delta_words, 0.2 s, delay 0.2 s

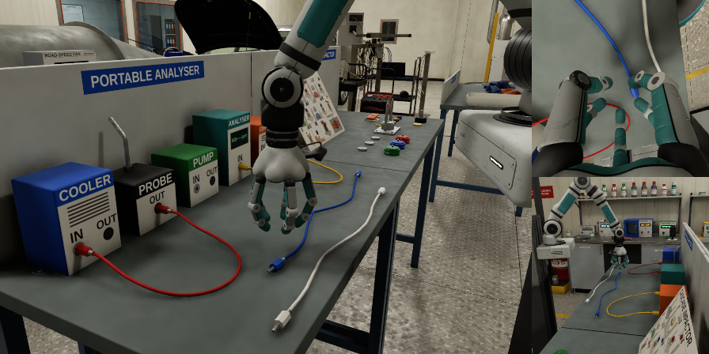R 28 338 740, -1 100 -1, -31 -1 -95, 48, tips 0 -32 147, 31 -10 147, 19 26 147, -19 26 147, -31 -10 146. Base. Camera 419, 0 32 95, 100 0 0

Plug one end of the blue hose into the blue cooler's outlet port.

R right 9 down 26 near 4 tipaway 1 ccw 6 tipright 1t500500500i500500500m500500500r500501500l500500500 B500500500
